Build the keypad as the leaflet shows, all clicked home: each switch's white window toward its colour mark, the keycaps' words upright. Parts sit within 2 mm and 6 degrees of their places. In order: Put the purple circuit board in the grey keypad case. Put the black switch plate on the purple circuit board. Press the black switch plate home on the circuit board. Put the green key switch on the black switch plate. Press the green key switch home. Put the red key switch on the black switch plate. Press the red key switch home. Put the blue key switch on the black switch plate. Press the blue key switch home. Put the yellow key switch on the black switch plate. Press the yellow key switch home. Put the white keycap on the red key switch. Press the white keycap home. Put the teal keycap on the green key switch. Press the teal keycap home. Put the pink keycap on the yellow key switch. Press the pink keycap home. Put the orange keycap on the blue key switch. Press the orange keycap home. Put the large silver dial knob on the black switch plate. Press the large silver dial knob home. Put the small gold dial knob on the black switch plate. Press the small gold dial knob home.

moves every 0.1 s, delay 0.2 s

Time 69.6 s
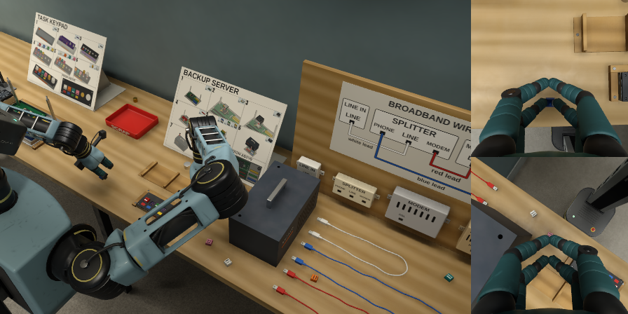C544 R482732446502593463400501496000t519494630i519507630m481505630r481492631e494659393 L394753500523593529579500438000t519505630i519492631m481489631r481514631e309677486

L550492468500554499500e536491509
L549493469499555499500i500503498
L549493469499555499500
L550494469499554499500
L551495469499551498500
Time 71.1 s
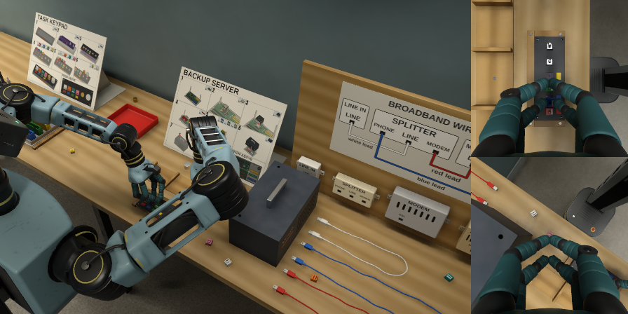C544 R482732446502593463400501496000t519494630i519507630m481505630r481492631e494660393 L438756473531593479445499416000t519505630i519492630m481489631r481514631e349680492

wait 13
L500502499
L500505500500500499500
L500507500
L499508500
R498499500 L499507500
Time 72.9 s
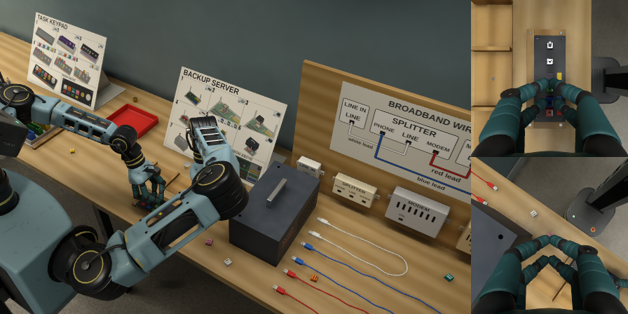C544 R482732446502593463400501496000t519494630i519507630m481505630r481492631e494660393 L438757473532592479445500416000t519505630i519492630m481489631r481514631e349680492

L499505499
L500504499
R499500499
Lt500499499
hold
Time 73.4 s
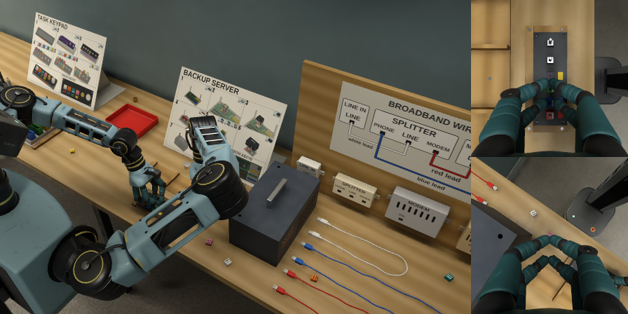C544 R482732446502593463400501496000t519494630i519507630m481505630r481492631e494660393 L438760473532592479445500416000t519505630i519492630m481489631r481514631e349682492

hold
Lt500499500i500502499m500505498r500495499
L499500499t500504501i500497500m500501499r500498499
Lt500510501i500492501m500496500r500502500
Lt500511501i500491501m500495500r500503500
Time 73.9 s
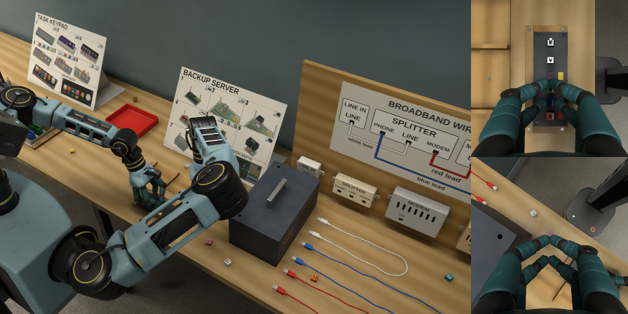C544 R482732446502593463400501496000t519494630i519507630m481505630r481492631e494660393 L438760473532592479445500416000t519506630i519492630m481489631r481514631e349682492

Lm500495500
Lt500503500i500497500m500495500
Li500499500r500502500
Lm500497500r500502500
Lr500502500
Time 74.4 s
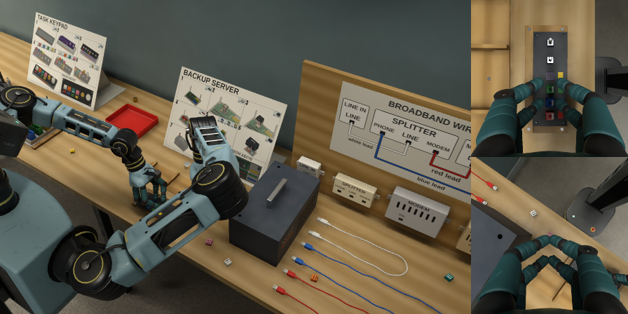C544 R482732446502593463400501496000t519494630i519507630m481505630r481492631e494660393 L438760473532592479445500416017t519517631i519484631m481484631r481516631e349682492

hold
L499498499
L499495499
L499493499m500501500
L499492499r500499500
L500494499500493500500t500495500i500505500m500504500r500496500
L501496500500481500500m500504500
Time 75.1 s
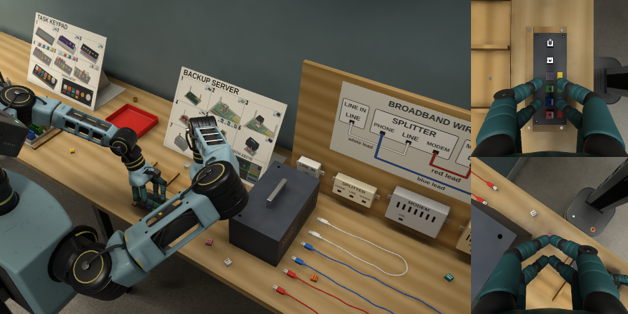C544 R482732446502593463400501496000t519494630i519507630m481505630r481492631e494660393 L438759473532592479445500416016t519516631i519484631m481482631r481517631e349682492

L502498502501469500500t500495500i500505500m500504500r500496500
L501499503501459500500t500495500i500505500m500504500r500496500
L501499503500459499500t500495500i500505500m500504500r500496500
L500500502500464499500t500495500i500505500m500504500r500496500
L500501502500475499500t500495500i500505500m500504500r500496500
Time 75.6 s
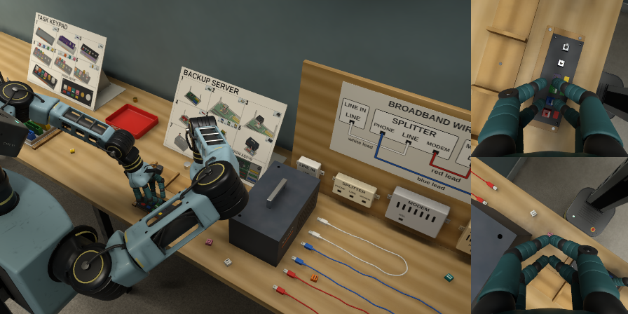C544 R482732446502593463400501496000t519494630i519507630m481505630r481492631e494660393 L439758474537593492477501403004t519510631i519490631m481487631r481513631e349678492

L499503501500486500500i500504500m500504500r500496500
L500504500m500504500r500496500
L500504499m500504500r500496500
L500505500t500497498i500504498m500501499r500499499
L500507500t500495498i500507497m500504498r500495498e505500499
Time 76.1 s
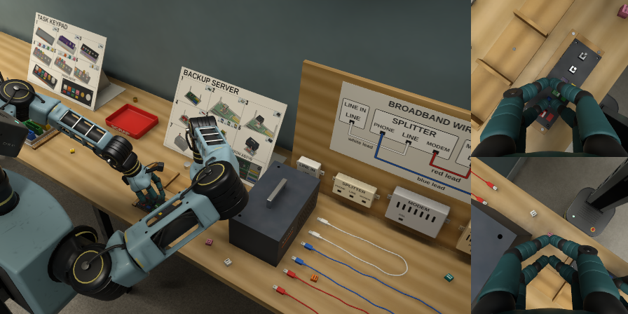C544 R482732446502593463400501496000t519494630i519507630m481505630r481492631e494660393 L439758475538592502505500400000t519506632i519493632m481492631r481508631e350676491

L500507500e505501499
L500507500
Lr500495498
hold
L500506501
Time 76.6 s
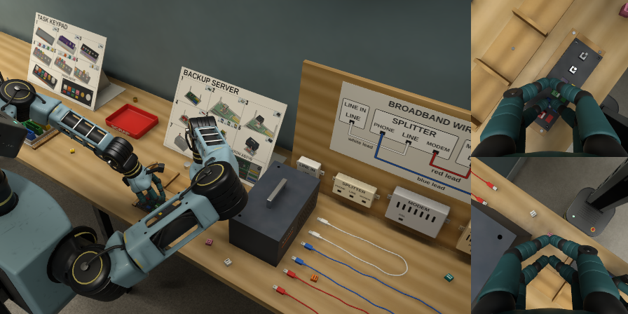C544 R482732445502593463400501496000t519494630i519507630m481505630r481492631e494660393 L439759475538592502505500400000t519505632i519493632m481491631r481508631e351676491

Lt500496498i500506497
L499503501
L499499500t500497498
L498496500
L498494500i500505497
L498493500
hold
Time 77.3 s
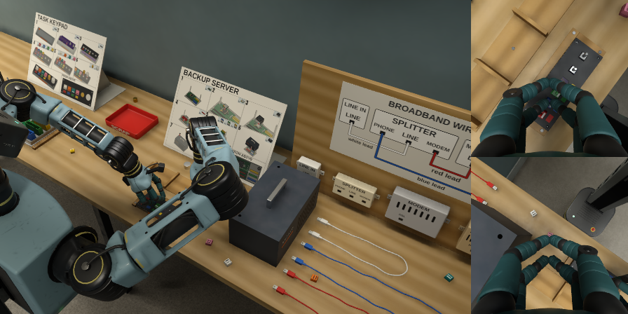C544 R482732446502593463400501496000t519494630i519507630m481505630r481492631e494660393 L439759475538593502505500400000t519506631i519493631m481492631r481509631e351676491

L499497499i500505498
Lt500498499
hold
Li500505498
L499499499
L499494499
L498487500i500504498
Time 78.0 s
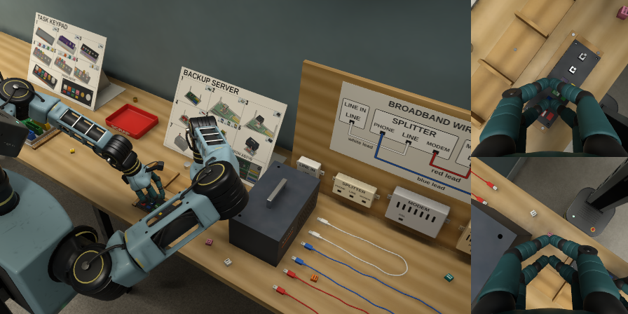C544 R482732446502593463400501496000t519494630i519507630m481505630r481492631e494660393 L439757476538592502505500400000t519506631i519493631m481493630r481507630e350675491

L493479504500498500500t500502500i500500499m500499500r500501500
L484474510500493500500t500510500i500491500m500492501r500507501
L468479521500480500500t500515500i500486500m500488501r500512501
R499499499 L454487530500466500500t500513500m500489501r500511501
L445496536500452500500
